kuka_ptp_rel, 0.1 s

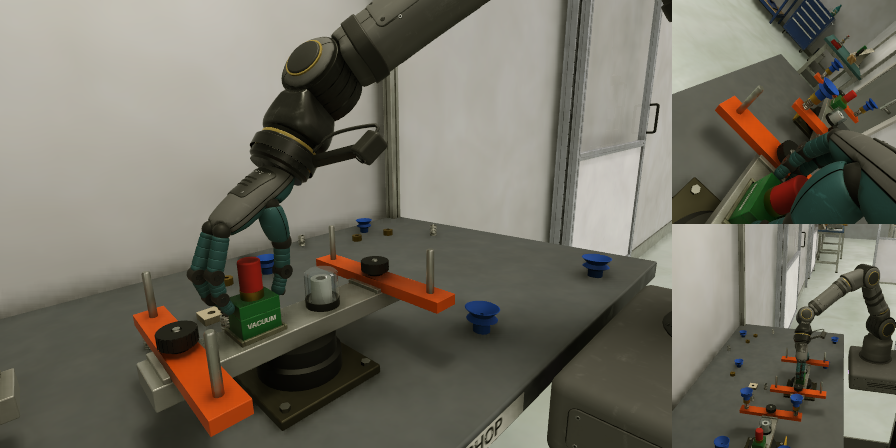R joints -34 21 6 100 40 42 -76, 368 361 106, -1 0 -100, 2 100 0, 40, tips 13 13 105, 18 66 106, 4 65 105. Torso joints 519. Base. Camera 58 506 247, 76 -61 -23, -63 -77 -6

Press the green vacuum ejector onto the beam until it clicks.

PTP_REL {A1 0.06, A2 0.18, A3 0.07, A4 0.00, A5 0.09, A6 -0.15, A7 -0.16}
GRIP(34.6)
SET_thumb({thumb_x 0.0, thumb_y -3.3, thumb_z 0.1})
SET_middle({middle_x -0.5, middle_y 1.6, middle_z 0.1})
